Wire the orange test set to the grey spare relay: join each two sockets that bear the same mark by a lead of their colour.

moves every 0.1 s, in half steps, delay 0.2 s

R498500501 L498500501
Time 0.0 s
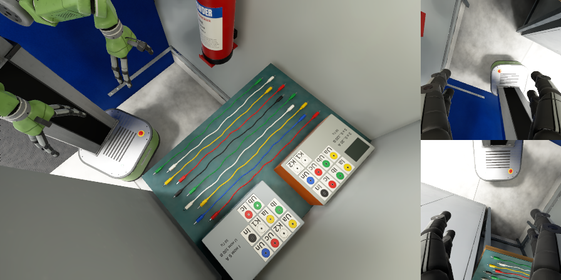C572 R373644305500600500543500590126t518426647i518574647m482574647r482426647e298600301 L425644365500600500457500410126t518574647i518426647m482426647r482574647e354599389

hold
L500498500500504500500
L502496499499512498500
L503496497499520498500
L505498496499528498500
L507498495498534496500
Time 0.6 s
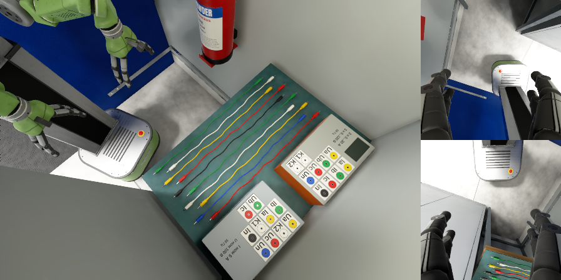C572 R373645305500600500543500590126t518426647i518574647m482574647r482426647e298600301 L426644365501600500451500413126t518574647i518426647m482426647r482574647e355600389

L509494496498542496500
L511492495498548494500
L513494494498554494500
L514494492499562494500
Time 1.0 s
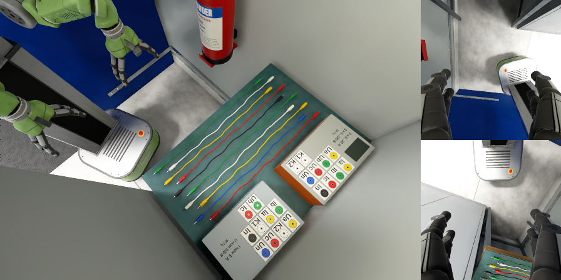C572 R373645305500600500543500590126t518426647i518574647m482574647r482426647e298600301 L428643364503600498429501429126t518574647i518426647m482426647r482574647e356601389

L516492491501568491500e509504496
L518490490501572491500
L518490490502574490500
L518488490502578488500
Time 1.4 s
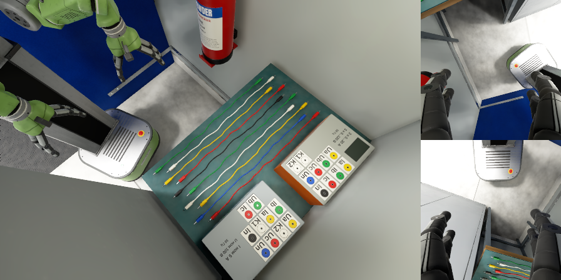C572 R373645305500600500543500590126t518426647i518574647m482574647r482426647e298600301 L431642362507600496405505469126t518574647i518426647m482426647r482574647e358603388

L519488489503582488500
L519488489505584487500
L519486489505584487500e515508496
L519486489507584486500e512504497
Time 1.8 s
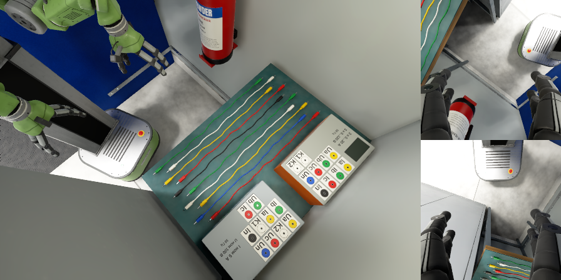C572 R373645305500600500543500590126t518426647i518574647m482574647r482426647e298600301 L436640359511599493405513527126t518574647i518426647m482426647r482574647e360605387

L518486490509582485500e511502495
L518486490509582485500
L518484490508580483500
L518484490510576483500
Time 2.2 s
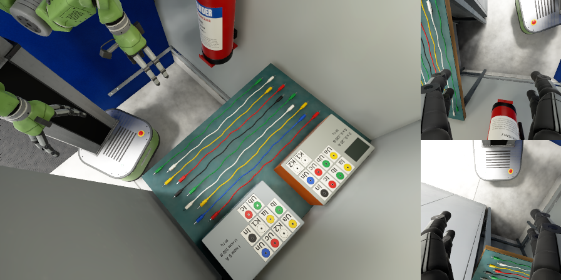C572 R373645305500600500543500590126t518426647i518574647m482574647r482426647e298601301 L440637357516598490440518578126t518574647i518426647m482426647r482574647e363607386

L516486491511572484500
L514486492512568486500
L512486493512562486500
L512488493510558487500
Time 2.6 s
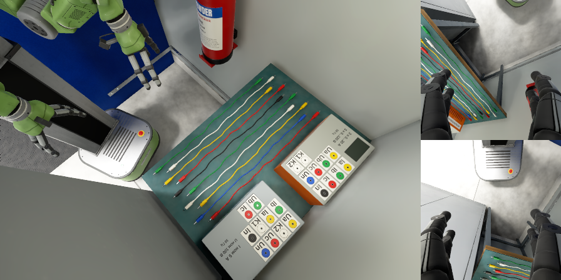C572 R373645305500600500543500590126t518426647i518574647m482574647r482426647e298601301 L445634355521597487492515599126t518574647i518426647m482426647r482574647e367609385

L510490493510552487500
L509490496508544488500e504500498
L507490497507536491500
L506492498505530491500
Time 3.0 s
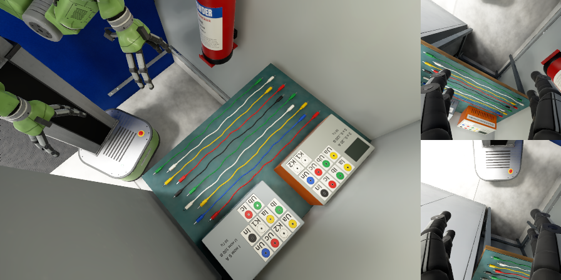C572 R373645305500600500543500590126t518426647i518574647m482574647r482426647e298601301 L448632353524596485534507594126t518574647i518426647m482426647r482574647e369610384

L501494497506524493500
L499494498505516496500
L500496500
hold
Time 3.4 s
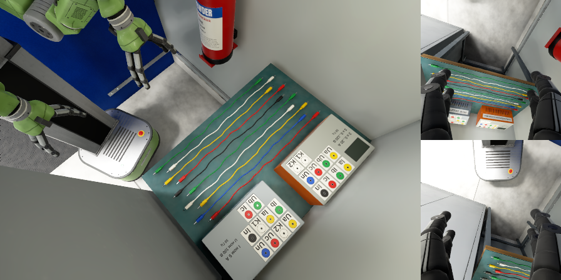C572 R373645305500600500543500590126t518426647i518574647m482574647r482426647e298600301 L449631352526595484553500585126t518574647i518426647m482426647r482574647e370610384

hold
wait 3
L496498500
hold
L496498502
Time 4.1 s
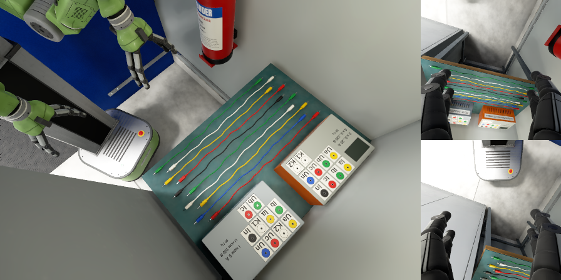C572 R373645305500600500543500590126t518426647i518574647m482574647r482426647e298600301 L449631352526595484554500584126t518574647i518426647m482426647r482574647e371610384

hold
hold
R515492494497502493500
R532484484492506486500
R556474474491508484500
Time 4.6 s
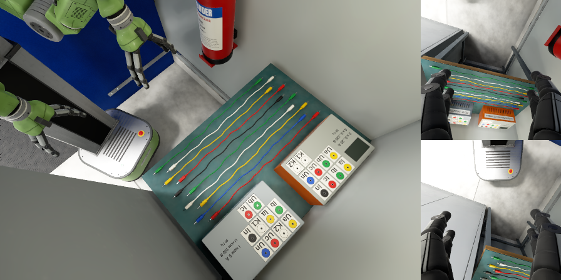C572 R373644305500600500543500590126t518426647i518574647m482574647r482426647e298600301 L449630352526595484554500584126t518574647i518426647m482426647r482574647e370610384

R573468468491506484500
R584464462491506484500
R586462461491506484500
R586462461493506483500
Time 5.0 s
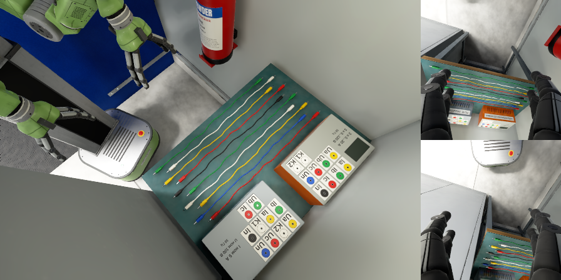C572 R387639299511599493548501588126t518426647i518574647m482574647r482426647e305602302 L449630352526595484554500584126t518574647i518426647m482426647r482574647e370610384

R580464463491508484500
R558472473491508484500
R533484486491506484500
R513492494
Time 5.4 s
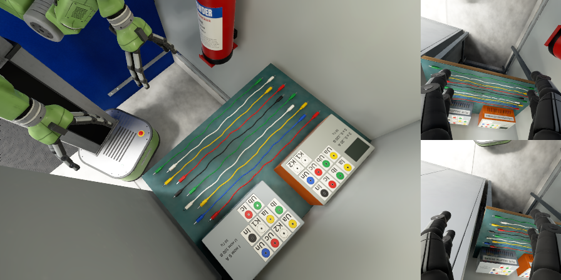C572 R405631291521597487552500585126t518426647i518574647m482574647r482426647e320601301 L449630352526595484554500584126t518574647i518426647m482426647r482574647e370610384

hold
hold
hold
hold
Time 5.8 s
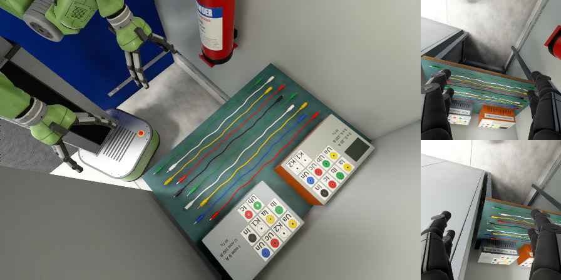C572 R408630289526595483554500584126t518426647i518574647m482574647r482426647e322603302 L449630352526595484554500584126t518574647i518426647m482426647r482574647e370610384

hold
hold
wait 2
B502502498
B508509493
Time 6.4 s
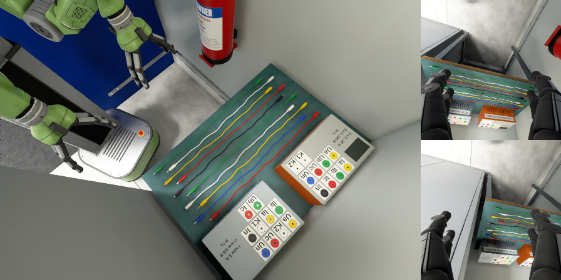C572 R408630289526595483554500584126t518426647i518574647m482574647r482426647e322603302 L449630352526595484554500584126t518574647i518426647m482426647r482574647e370610384

B516519485
B525529476
R510502507 B532536470
B538542465
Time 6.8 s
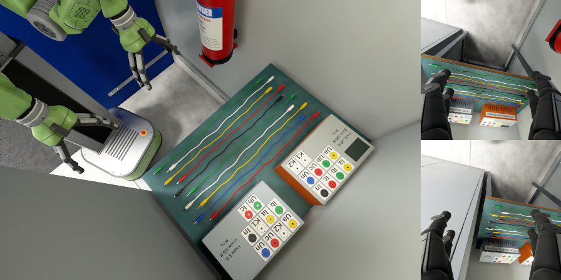C572 R411630288526595483556499583126t518426647i518574647m482574647r482426647e325603303 L453629350526595483556499583126t518574647i518426647m482426647r482574647e375610385

B542546462
B544548460
L496498498 B543547461
B540544463
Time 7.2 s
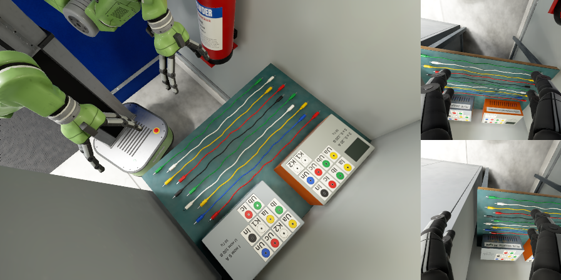C572 R428630288523595480565500576126t518426647i518574647m482574647r482426647e341603311 L477630345523595480565500576126t518574647i518426647m482426647r482574647e400610387

B535539467
B529532472
B522525479
B513516487
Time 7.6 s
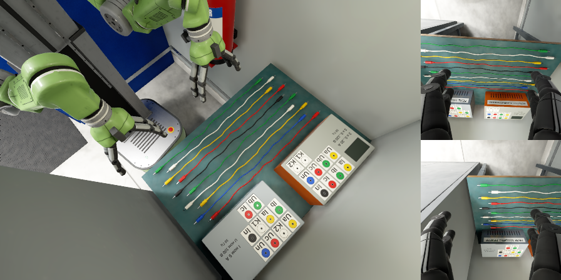C572 R444630285521595478572500569126t518426647i518574647m482574647r482426647e360603317 L498631336521595478573500569126t518574647i518426647m482426647r482574647e426610386

B506507495
B507503500
B517505501
B530510500
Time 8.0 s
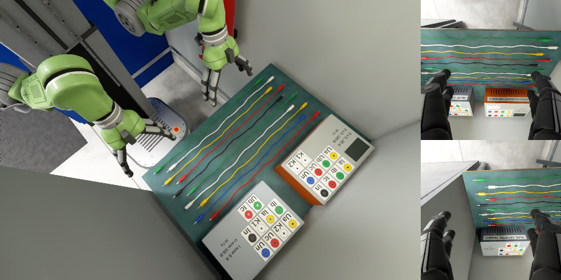C572 R448630283520595477575500566126t518426647i518574647m482574647r482426647e367603319 L505631333520595477575500566126t518574647i518426647m482426647r482574647e437610385

B540515499
B547518500
B551519500
B551519500
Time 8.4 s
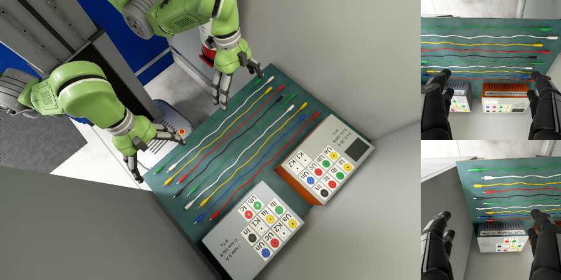C572 R459630278521595477575500566126t518426647i518574647m482574647r482426647e379603314 L516630327521595477575499566126t518574647i518426647m482426647r482574647e448610380

B546517499
B539515500
B531511500
B520507500
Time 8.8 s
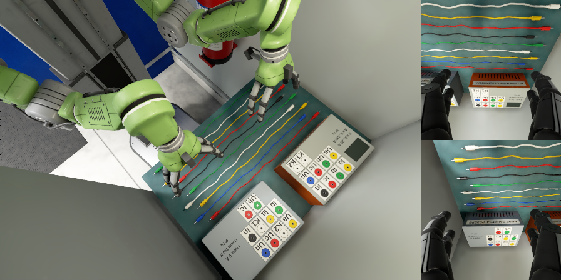C572 R483630269520595477575500566126t518426647i518574647m482574647r482426647e400603306 L539631319520595477575500566126t518574647i518426647m482426647r482574647e469610372

B508503500
hold
hold
hold
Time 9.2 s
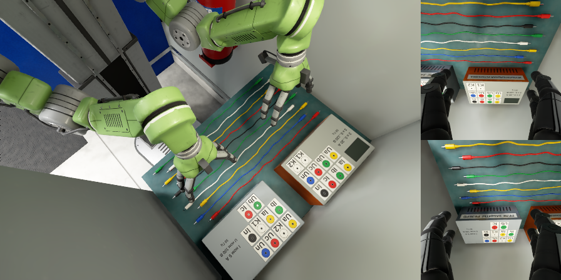C572 R490630267520595477575500566126t518426647i518574647m482574647r482426647e409603302 L546631316520595477575500566126t518574647i518426647m482426647r482574647e478610369

hold
hold
hold
hold
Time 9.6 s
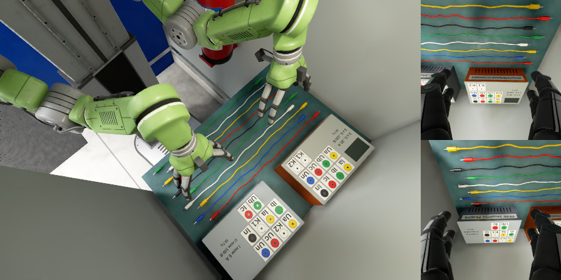C572 R488630267521595477575500567126t518426647i518574647m482574647r482426647e409603302 L544630317520595477575500566126t518574647i518426647m482426647r482574647e478610369

hold
hold
R496500501 L496498501
R497510500e502510499 L497510500e502510499
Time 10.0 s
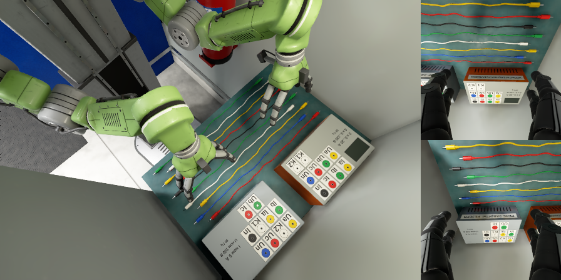C572 R489630267520595477575500566126t518426647i518574647m482574647r482426647e409603302 L545631317520595477575500566126t518574647i518426647m482426647r482574647e478610369

R500526500e502526499 L500528500e502528499
R500540500e502540499 L500540500e502540499
R500542500e502544499 L500542500e502542499
R498534501e502538499 L498534501e502538499
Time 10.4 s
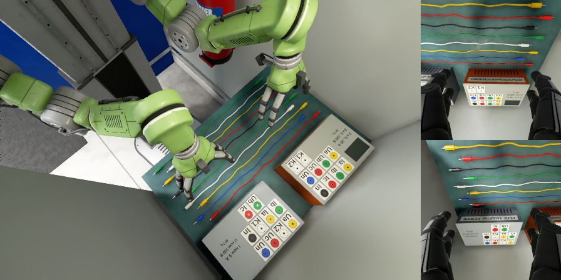C572 R489634267520595477575500566126t518426647i518574647m482574647r482426647e409605302 L545634317520595477575500566126t518574647i518426647m482426647r482574647e478613369

R497520503e502524499 L497520503e502524499
hold
hold
hold
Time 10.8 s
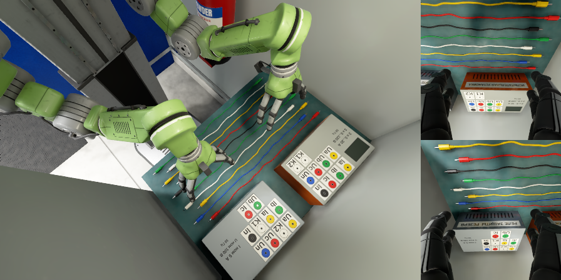C572 R489640267520595477575500566126t518426647i518574647m482574647r482426647e409613302 L545641317520595477575500566126t518574647i518426647m482426647r482574647e478621369

hold
R497504497500492503500t500503500i500498500m500498500r500502500 L505500503503508500500t500497500i500504500m500504500r500496500
R498508494499482508500t500509503i500487504m500487504r500513504 L512502506507516499500t500494502i500510503m500510503r500490503
R500510490497474513500t500502500i500498500m500498500r500502500 L519504508510522497500t500476505i500536506m500536506r500464506
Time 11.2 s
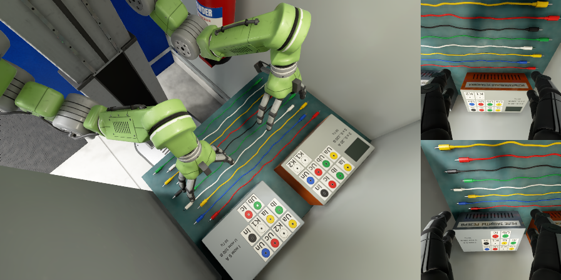C572 R489640267520595477574500567126t518426647i518574647m482574647r482426647e409613302 L545641317520595477575500566126t518574647i518426647m482426647r482574647e478621369

R501514489497468513500t500505499i500496499m500496499r500504499 L523506510513526497500t500497499i500502499m500502499r500498499
R500514490496466514500t500507499i500495499m500495499r500505499 L526506510513530497500t500497498i500500497m500500497r500500497
R498514488494464515500t500512502i500481503m500481503r500519503 L526508510515530496500t500500496i500495495m500495495r500505495
R500514487494466515500t500498499i500501499m500501499r500499499 L526508510516532495500t500493499i500505498m500505498r500496498
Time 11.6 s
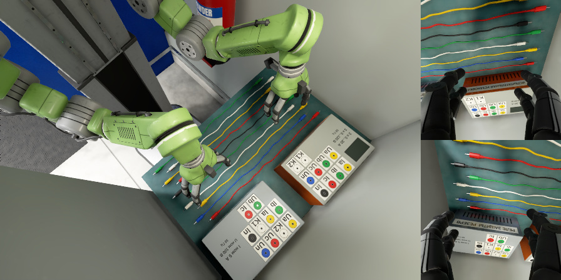C572 R489643265516596479559507581118t518433647i518567648m482567648r482433648e411613301 L550642318518597482585494552100t518561649i518444650m482444650r482556650e482620367

R501514489494466515500t500500499i500500498m500500498r500500498 L526508510516532495500t500490499i500509499m500509499r500491499
R501514489494466515500t500504498i500499497m500499497r500501497 L526508510516532495500t500488500i500511500m500511500r500489500
R501514489493468513500t500510500i500492499m500492499r500508499 L525510508516532492500t500491500i500511500m500511500r500489500
R501514489491470515500t500511500i500489500m500489500r500511500 L525510508518532491500t500494500i500512500m500512500r500488500
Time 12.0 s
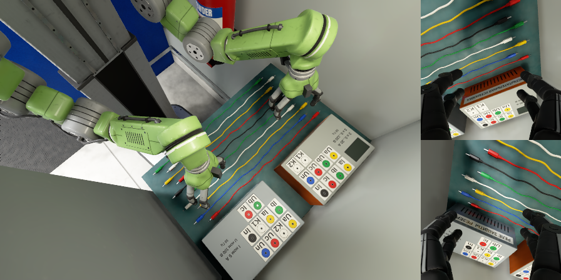C572 R489647262511597479535517592108t518437647i518561647m482561647r482439647e414614300 L556644321517598489595486529092t518554647i518446647m482446647r482554647e487619364

R502512490491472515500t500510500i500488500m500488500r500512500 L523510507518532491500t500496500i500511500m500511500r500489500
R501512492491472515500i500489500m500489500r500511500 L523510507518532491500t500495500i500510500m500510500r500489500
R501512492490472513500t500505500i500495500m500495500r500505500 L522512505518532491500t500493500i500506500m500506500r500494500
R502510490492474512500t500505500i500495500m500495500r500505500 L519512505520530489500t500492500i500505500m500505500r500495500
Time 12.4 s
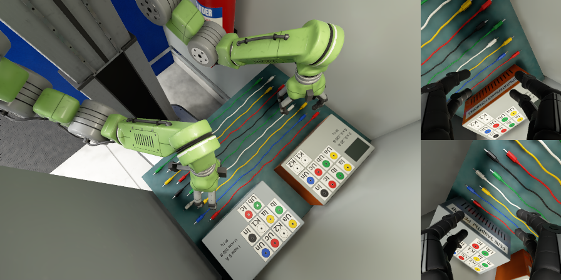C572 R490650260505597475511524596082t518451647i518548647m482548647r482452647e418615299 L562647322521598497598479503070t518546647i518460647m482460647r482540647e490621362

R502512490492476512500t500506500i500495500m500495500r500505500 L518514506520530486500t500489500i500507500m500507500r500495500
R502512493489478512500t500508500 L517514505520530486500t500488500i500505500m500505500r500495500
R502510493489478512500t500509500i500493500m500493500r500507500 L517514505521528485500t500488500i500507500m500507500r500493500
R502508493490480510500t500510500i500495500m500495500r500505500 L517514505521526485500t500495500i500505500m500505500
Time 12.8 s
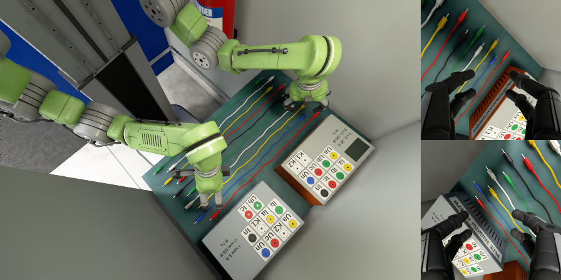C572 R491652257501595469490531595069t518457647i518542647m482542647r482458647e420617299 L567650324529595505593472477052t518535647i518467647m482467647r482534647e491623360

R502510493490482510500t500506500i500493500m500493500r500507500 L515518503523526484500t500495500i500505500m500505500r500495500
R502510493490482510500t500505500 L511518501523526484500t500495500i500506500m500506500r500494500
R501510494490484510500t500505500i500493500m500493500r500507500 L510520502526524484500i500505500m500505500r500494500
R502508496491486508500t500505500 L507520502527522483500t500493498i500511497m500511497r500489497
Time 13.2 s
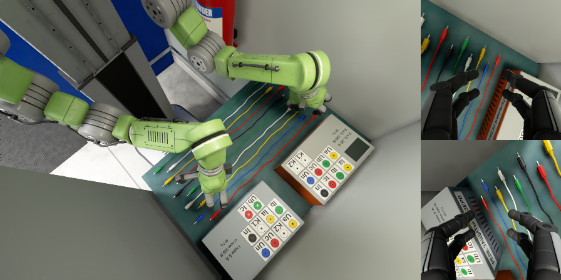C572 R492655255498593462474536589052t518467647i518535647m482535647r482465647e421619299 L571654325541590514583469455037t518526647i518473647m482473647r482528647e489627359

R502506496491486508500t500505500i500495500m500495500r500505500 L504522502527520483500t500484495i500523492m500523492r500477492
R500506497492486506500t500505500i500495500m500495500r500505500 L503524500527520483500t500501500i500500501m500500501r500500501
R500506497492488506500t500505500i500495500m500495500r500505500 L503526500529518482500i500493502m500493502r500506502
R500506497493492503500i500495500m500495500r500505500 L502530499529514482500i500488504m500488504
